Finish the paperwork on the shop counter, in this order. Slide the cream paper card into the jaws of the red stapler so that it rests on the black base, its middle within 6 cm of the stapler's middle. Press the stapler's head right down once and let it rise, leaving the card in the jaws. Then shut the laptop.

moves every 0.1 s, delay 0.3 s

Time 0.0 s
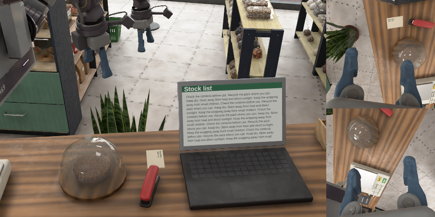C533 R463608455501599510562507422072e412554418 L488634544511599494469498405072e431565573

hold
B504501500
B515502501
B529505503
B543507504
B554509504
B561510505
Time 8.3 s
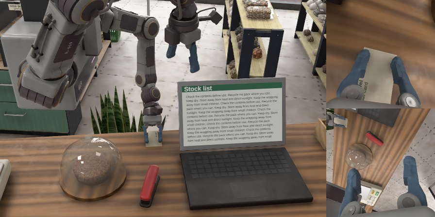C533 R514608461501599510564507424072e464554423 L493731539507566425400500491036e485635591

L497503511
L498501507
L498498504
L499495502
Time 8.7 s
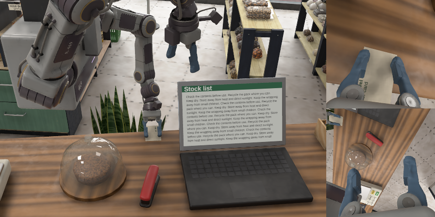C533 R514608461501599510564507424072e464554423 L492731546507566425400500491036e483634595

L499493503
L499494510
L498496517
L499498520
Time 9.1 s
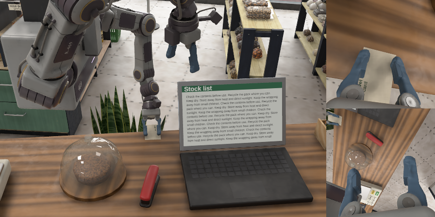C533 R514608461501599510564507424072e464554423 L492730547507567426400500491036e482633596

L498499518
L499500512
hold
hold
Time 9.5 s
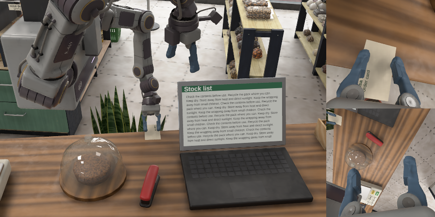C533 R514608461501599510564507424072e464554423 L491728553507567426400500491036e481631598

hold
L499500505500501500535
L498500511
L497501515
L498503515
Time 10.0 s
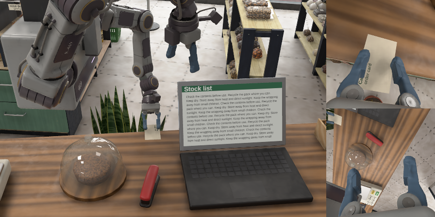C533 R514608461501599510564507424072e464554423 L491728555507567426400500491036e480631599

L499505510
L500508505
L499509502
L500510500
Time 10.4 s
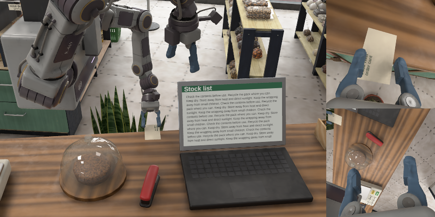C533 R514608461501599510564507424072e464554423 L490729559506567426400500492051e479631599

hold
hold
L500501500
hold
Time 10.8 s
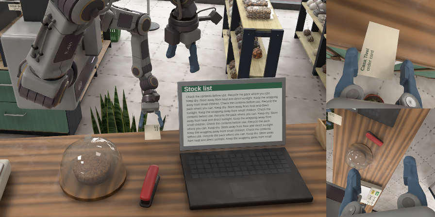C533 R514608461501599510564507424072e464554423 L490732560506567426400500492071e478634599

hold
L500500500500500500488
hold
hold
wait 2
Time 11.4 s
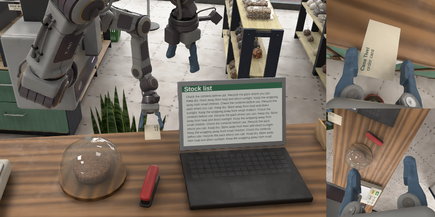C533 R514608461501599510564507424072e464554423 L490733560506567426400500492071e478635598

L500500500500500500496
hold
hold
L500499500
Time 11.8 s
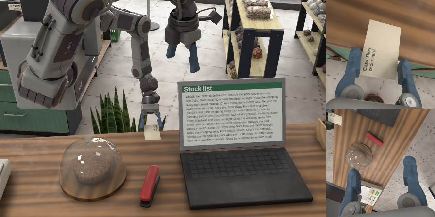C533 R514608461501599510564507424072e464554423 L490732560506567426400500492061e478635598

L500493500
L500487500
L500483497
L500484491
L502488475500501500500
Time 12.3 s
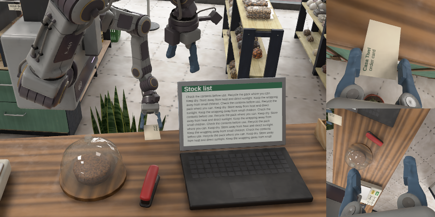C533 R514608461501599510564507424072e464554423 L490732560506567426400500492061e478634599

L503494459
L503498445500502500500
L503500440500502500500
L502501438500503500500
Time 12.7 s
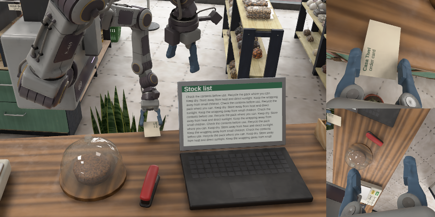C533 R514608461501599510564507424072e464554423 L490727558506567426400500492061e479629600

L502503437
L501505438500503500500
L501505442
L500504453500502500500
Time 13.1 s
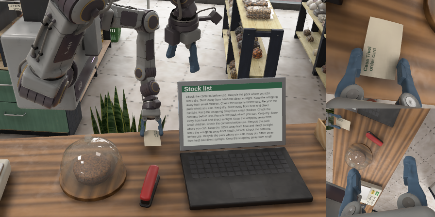C533 R514608461501599510564507424072e464554423 L491726538504567426400500494058e486630593

L500503465
L500502480500501500500
hold
L500500498
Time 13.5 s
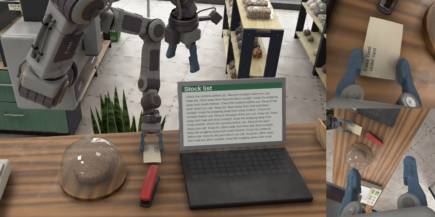C533 R514608461501599510564507424072e464554423 L492728518502567426400500497058e492635582

hold
hold
L501501494504500500500
L501503488507501500500
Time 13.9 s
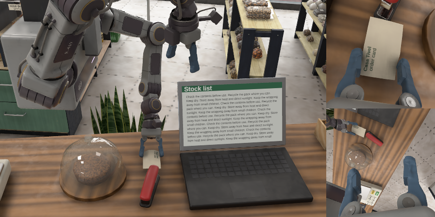C533 R514608461501599510564507424072e464554423 L492729513502567426400500498058e493637579

L502503481509501500500
L502503479508502500500
L502502476505502500500
L502501473503502500500
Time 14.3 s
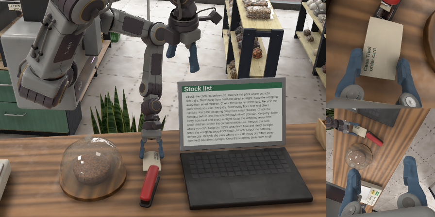C533 R514608461501599510564507424072e464554423 L492729510501571429400500498058e495636578

L502501472501502500500
L502500471500502500500
L503500472500503500500
L502500473
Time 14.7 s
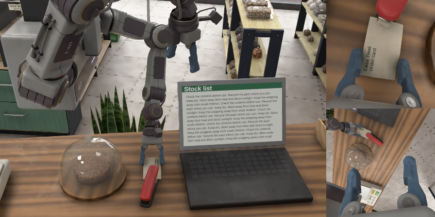C533 R514608461501599510564507424072e464554423 L492730502500575434400500501058e498636570

L502501477500502500500
L501503483
hold
hold
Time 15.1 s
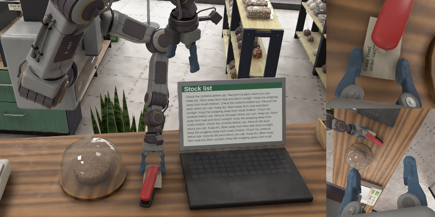C533 R514608461501599510564507424072e464554423 L493730493498575434400500504058e499637563

hold
L500500500
hold
L500500500500500500511
hold
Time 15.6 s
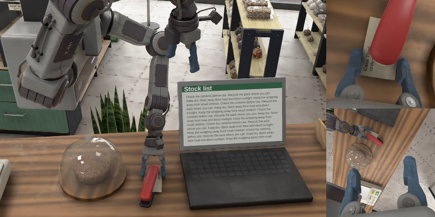C533 R514608461501599510564507424072e464554423 L493731489497575434400500504058e499639559

hold
hold
L500498500
L500490500498500500500
L501479501496499500500
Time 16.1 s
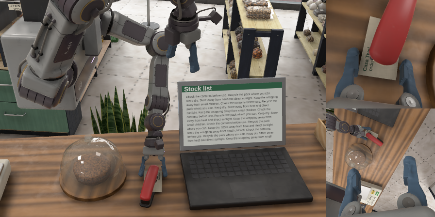C533 R514608461501599510564507424072e464554423 L493731489497575434400500504069e499639559

L501469502494498500500
L501464501493497500500
L500467501493497500500
L500473500494498500500
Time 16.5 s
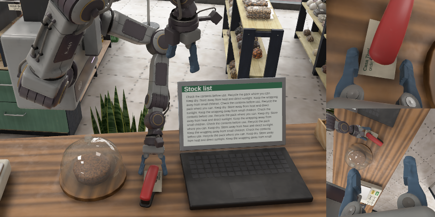C533 R514608461501599510564507424072e464554423 L493728489497574432400500504069e500637561

L500484500
L500492500
hold
hold
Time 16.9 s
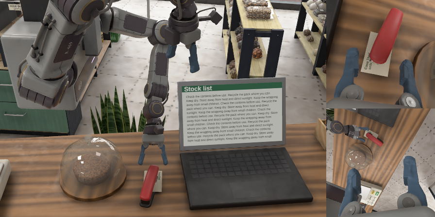C533 R514608461501599510564507424072e464554423 L493717490500569427400501501069e501631567

hold
L499500497500501500460
L499500494500502500460
L499499491500503500460
L499499491500504500460
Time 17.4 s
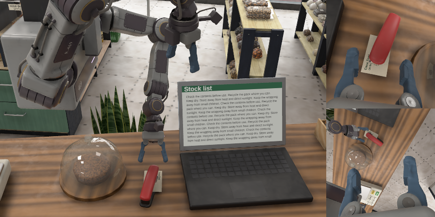C533 R514608461501599510564507424072e464554423 L494715490500567426400501501069e501630568

L500499491500504500460
L500499491500504500460
L500501492500503500461
L499502493500503500500
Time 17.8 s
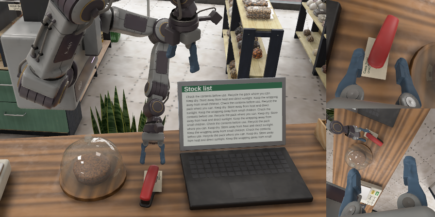C533 R514608461501599510564507424072e464554423 L493715488498567426400501504048e501630566

L499504495
L500505497
L500507499
L500508500
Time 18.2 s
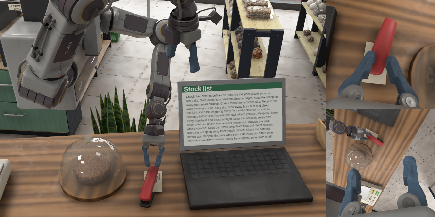C533 R514608461501599510564507424072e464554423 L493715485495567426400501508012e502630563

L500510501
L500513502
L500517503
L500519502
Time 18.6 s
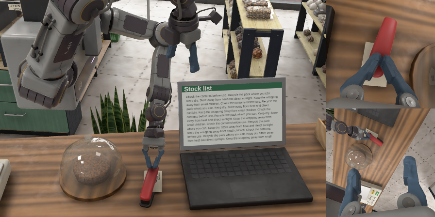C533 R514608461501599510564507424072e464554423 L493717484494567426400501509000e502632562

L500520502
L500520502
L500518501
hold
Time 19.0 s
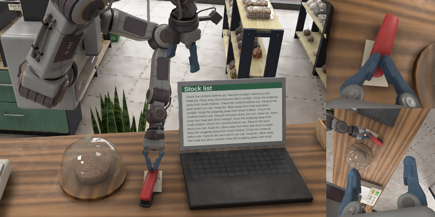C533 R514608461501599510564507424072e464554423 L493719485494566425400501509000e501634562

hold
hold
R499499500500500500460 L499507501
R499499500500500500460 L499499501
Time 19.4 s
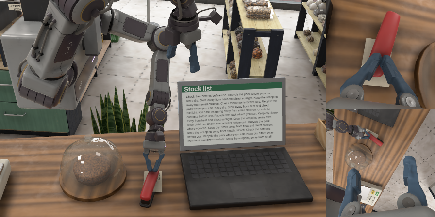C533 R514608461501599510564507424072e464554423 L493721485494566425400501509000e500635562

R500499500500500500460 L499491501
R500502500500500500460 L500486501
R502512503502502500460 L500478503
R503526507505504499460 L500470506
R506542511508507499460 L499462516500498501500
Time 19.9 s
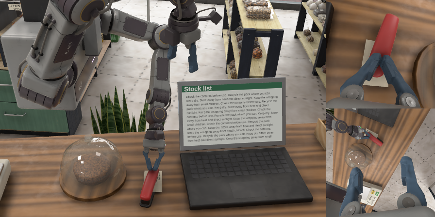C533 R514608461501599510564507424059e464554423 L493719485494566425400501509000e501633562

R508554513511510498467 L498462531500496501500
R508561516513511498500 L498467547500494501500
R508564517513512497500 L499472555499493501500
R508565517513512496500 L501476559499492501500
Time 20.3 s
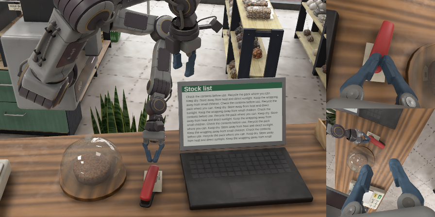C533 R515615463502599514561510422024e468558418 L493709486494567426400501508000e503625566

R508565517513512496500 L503479561499491501500
R507565517513512495500 L507481562499491501500e457476556
R507565518513512495500 L511483562499490501500
R507565518513512494500 L516485562499490501500
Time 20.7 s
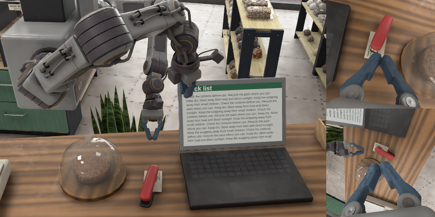C533 R518637468508596527551520416000e477570409 L493699504500567426400500500000e498615583

R506564518513512494500 L520486560499490501500
R506564518512512493500 L526486557498490501500
R506564518512512493500 L532485554498490501500
R505565519512512492500 L539483549499489501500
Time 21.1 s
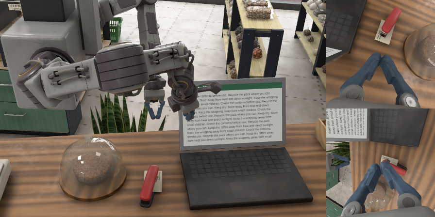C533 R521659474517590540541530414000e484584406 L496693525508567426401499489000e482607601

R505565518512512492500 L545481543499489500500
R504565518511513491500 L548479533499490500500
R504564518511513491500 L548479525499491500500
R502562518510512491500 L540482516499493500500
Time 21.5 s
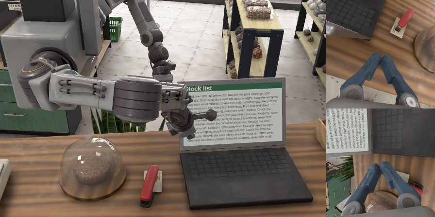C533 R523680481530582549531540414000e490601407 L507688544516565426403498477000e469603609

R502558517509511491500 L530486510500495500500
R500551513507508493500 L517492504500497500500
R500543508505506495500
R500535504
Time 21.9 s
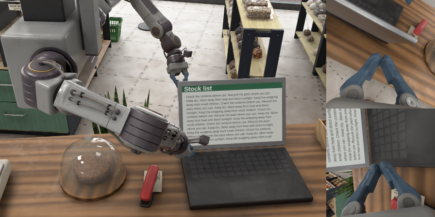C533 R525702488544572553523548416000e492623411 L522681554524565427406497467000e468600609

R500530501
R500523501
R499517501
R499513501
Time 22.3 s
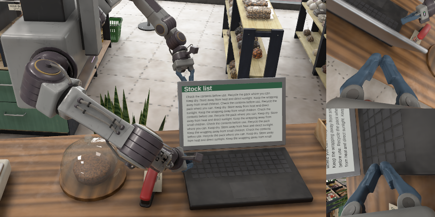C533 R525718491553566554519553417000e489639418 L527679555525565428407497464000e470600608

R500511501
R500508501
hold
hold
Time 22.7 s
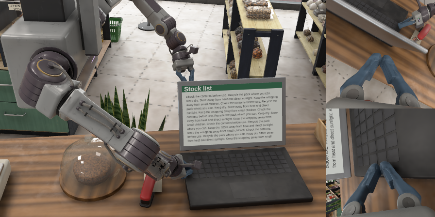C533 R525725491553565554519553417000e487644421 L527679555525565428407497464000e470600608

hold
R499508500 L500497494
R499510500 L501493487
R499512500 L502490481
R499513500 L501490480
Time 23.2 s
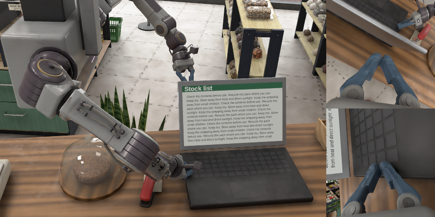C533 R525725492554565554519553417000e487644422 L527679555525565428407497464000e470600608

L501493482
R498514500 L500496484
L500497482
L500496479
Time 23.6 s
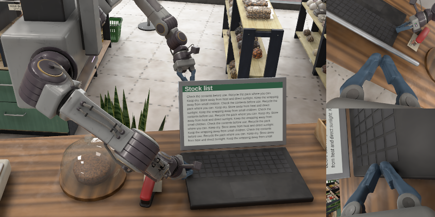C533 R525725492554564554520553418000e487644422 L528676549526565428407497464000e471598607

L500493475
L500491472
L501490469499501501500
L501490466
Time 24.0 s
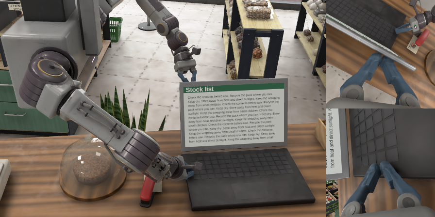C533 R526725490555565553520552417000e487644421 L528675546526565429407497464000e473597606

L501491468
L500493471
L499495478
hold
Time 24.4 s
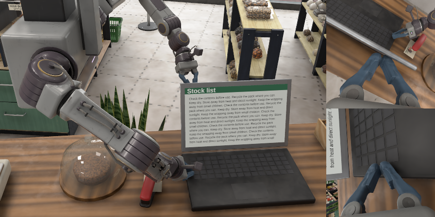C533 R526725490555565553519551416000e487644421 L529673538525566429407497464000e476596603

hold
hold
hold
L499498481
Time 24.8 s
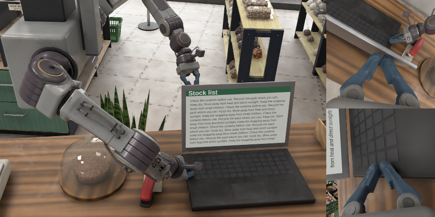C533 R526725490555565553519551416000e487644421 L530671532525566429407496464000e479594601

L501496468
L502497454
L503499446
L503502441499501501500
L503506439
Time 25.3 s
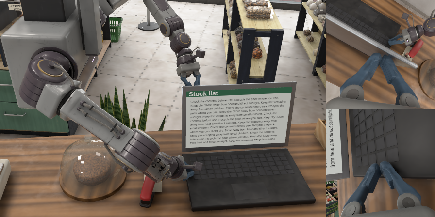C533 R526725490555565553519551416000e487644421 L530670529525566429407496464000e481594599

L503511440
L503516441500500501500
L503521442
L502525444
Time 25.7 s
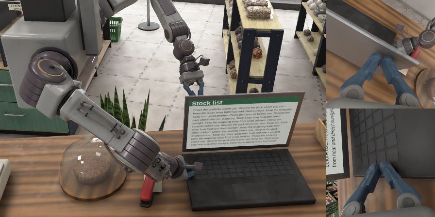C533 R527725490556565552519551416000e487644421 L532670512524566429407496464000e491593589

L502529448499501501500
R493512506 L502532452
R493505503 L502533458
R491496500 L501533464500500501500
